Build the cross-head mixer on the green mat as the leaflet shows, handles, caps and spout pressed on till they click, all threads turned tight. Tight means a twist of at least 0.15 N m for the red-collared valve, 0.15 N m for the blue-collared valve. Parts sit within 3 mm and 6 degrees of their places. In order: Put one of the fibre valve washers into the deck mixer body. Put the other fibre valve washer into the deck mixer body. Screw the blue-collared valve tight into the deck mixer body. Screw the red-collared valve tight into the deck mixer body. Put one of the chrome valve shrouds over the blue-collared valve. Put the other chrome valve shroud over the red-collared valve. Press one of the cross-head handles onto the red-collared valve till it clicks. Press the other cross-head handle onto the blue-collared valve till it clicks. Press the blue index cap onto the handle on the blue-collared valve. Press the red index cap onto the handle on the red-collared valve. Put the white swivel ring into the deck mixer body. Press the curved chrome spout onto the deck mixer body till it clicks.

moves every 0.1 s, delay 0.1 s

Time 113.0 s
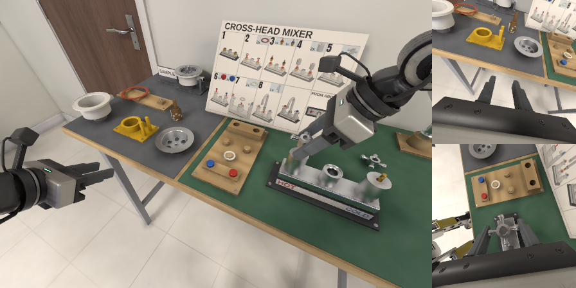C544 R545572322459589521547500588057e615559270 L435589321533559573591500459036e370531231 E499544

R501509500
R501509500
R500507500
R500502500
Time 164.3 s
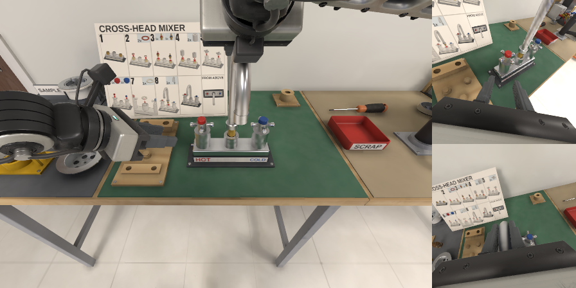C544 R510530339500557582600500500022e581508299 L475567326557559557570500429040e378539265 E499544

hold
hold
hold
R500505500
R500510500
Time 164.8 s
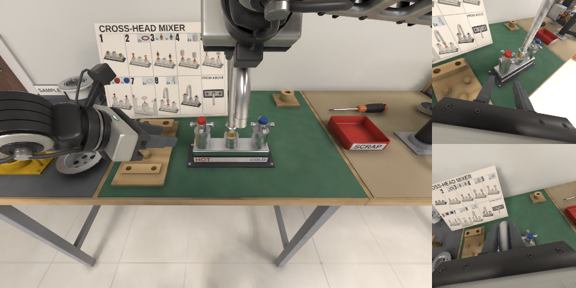C544 R510530339500557582600500500022e582508300 L475567326557559557570500429040e378539265 E499544

R500512500
R500512501
R500513502
R500515503
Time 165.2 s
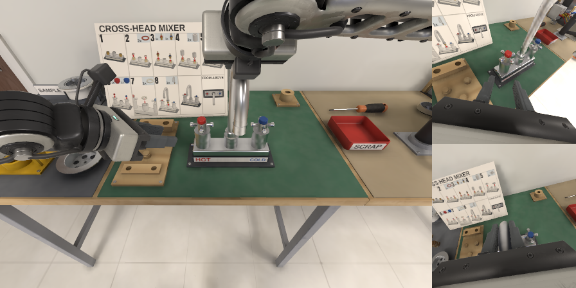C544 R510534339500557582600501500022e582510300 L475567326557559557570500429040e378539265 E499544

R500516504
R499514505
R499506503
R499498501
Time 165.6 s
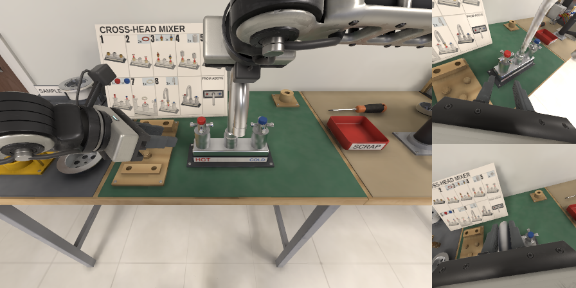C544 R511535339500556583600501500022e582511301 L475567326557559557570500429040e378539265 E499544

R499496501
hold
hold
hold
